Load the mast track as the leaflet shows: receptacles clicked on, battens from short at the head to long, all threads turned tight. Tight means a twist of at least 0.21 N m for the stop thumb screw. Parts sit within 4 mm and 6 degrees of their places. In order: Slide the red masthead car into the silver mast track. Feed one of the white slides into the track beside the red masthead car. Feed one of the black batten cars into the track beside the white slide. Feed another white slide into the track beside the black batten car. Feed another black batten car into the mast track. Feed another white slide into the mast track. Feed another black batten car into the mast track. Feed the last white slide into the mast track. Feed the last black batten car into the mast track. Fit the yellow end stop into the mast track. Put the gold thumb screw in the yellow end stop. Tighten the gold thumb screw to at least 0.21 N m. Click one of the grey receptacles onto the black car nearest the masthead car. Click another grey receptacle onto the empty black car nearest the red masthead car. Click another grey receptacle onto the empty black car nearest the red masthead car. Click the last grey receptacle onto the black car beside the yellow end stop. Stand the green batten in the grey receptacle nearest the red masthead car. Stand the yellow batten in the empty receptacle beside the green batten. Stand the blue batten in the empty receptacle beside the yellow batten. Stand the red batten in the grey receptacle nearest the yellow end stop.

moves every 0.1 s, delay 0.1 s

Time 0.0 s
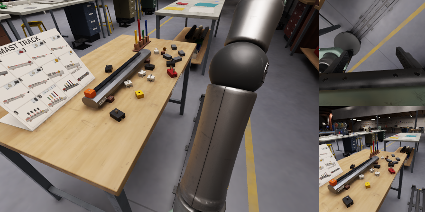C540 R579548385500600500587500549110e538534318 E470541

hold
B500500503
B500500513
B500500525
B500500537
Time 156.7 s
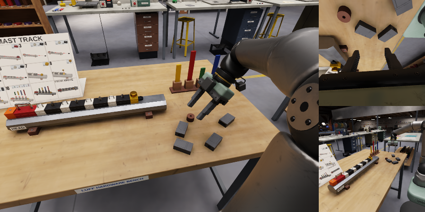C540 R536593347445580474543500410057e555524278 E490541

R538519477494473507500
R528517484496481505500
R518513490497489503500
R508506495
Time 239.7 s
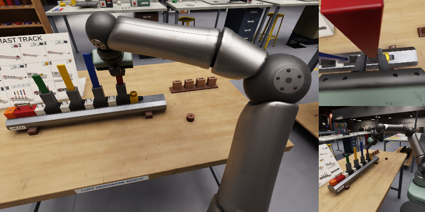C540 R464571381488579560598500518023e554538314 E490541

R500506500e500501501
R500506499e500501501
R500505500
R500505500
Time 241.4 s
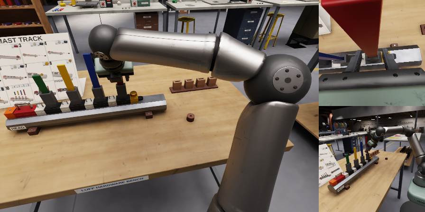C540 R464577381489579560598500518046e555538314 E490541

R502488490
R504480484e505496491
R508475478500500500534e509496488
R513473472e514495484
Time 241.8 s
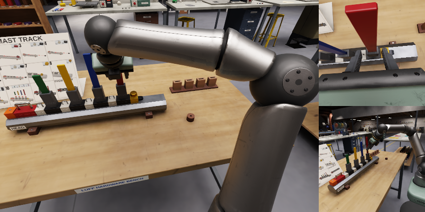C540 R466569374489579560598501518057e557536310 E490541

R517474469e517496484
R519477470e518499486
R517483475e516501489
R512488482e511501493
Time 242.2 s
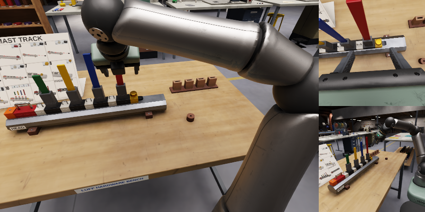C540 R473559362488579560598501518080e563535305 E490541

R507494490
R503498496
hold
hold
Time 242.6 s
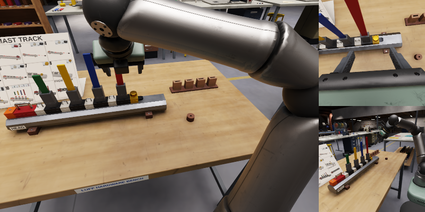C540 R475557358489579560598501518080e567536303 E490541

hold
hold
hold
hold
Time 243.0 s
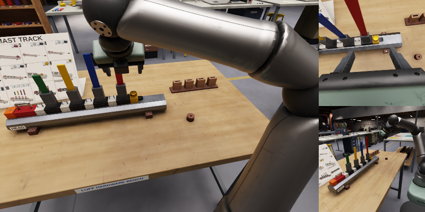C540 R475557358489579560598500518080e567536303 E490541

hold
hold
hold
hold
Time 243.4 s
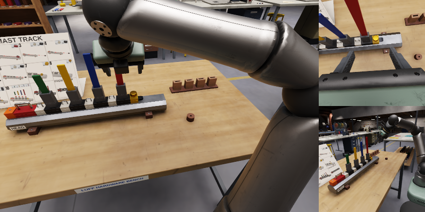C540 R475557358489579560598500518080e566535303 E490541

done
